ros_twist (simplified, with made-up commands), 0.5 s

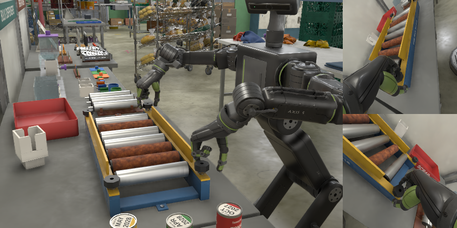R 463 -177 1028, -1 0 -100, 99 15 -1, 30, tips 15 16 124, 15 78 125, 6 44 74, -10 41 66, -22 39 60. L 457 384 1030, 1 1 -100, -56 83 0, 31, tips 15 -15 124, 15 -78 125, 6 -44 74, -10 -40 66, -21 -39 60. Base. Camera 834 1159 1457, -31 -89 -32, -94 33 0

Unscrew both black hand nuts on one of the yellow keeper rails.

right_twist: {linear: {x: 0.004, y: 0.001, z: -0.002}, angular: {x: 0.00, y: 0.00, z: 0.00}}
right_gripper: {position: 0.030}
right_thumb: {thumb_x: 0.000, thumb_y: 0.000, thumb_z: 0.000}
right_index: {index_x: 0.000, index_y: 0.000, index_z: 0.000}
right_middle: {middle_x: 0.000, middle_y: 0.000, middle_z: 0.000}
right_ring: {ring_x: 0.000, ring_y: 0.000, ring_z: 0.000}
right_little: {little_x: 0.000, little_y: 0.000, little_z: 0.000}
left_twist: {linear: {x: 0.031, y: -0.038, z: -0.002}, angular: {x: 0.00, y: 0.00, z: 0.00}}
left_gripper: {position: 0.031}
left_thumb: {thumb_x: 0.000, thumb_y: 0.000, thumb_z: 0.000}
left_index: {index_x: 0.000, index_y: 0.000, index_z: 0.000}
left_middle: {middle_x: 0.000, middle_y: 0.000, middle_z: 0.000}
left_ring: {ring_x: 0.000, ring_y: 0.000, ring_z: 0.000}
left_little: {little_x: 0.000, little_y: 0.000, little_z: 0.000}
cmd_vel: {linear: {x: 0.000, y: 0.000}, angular: {z: 0.000}}
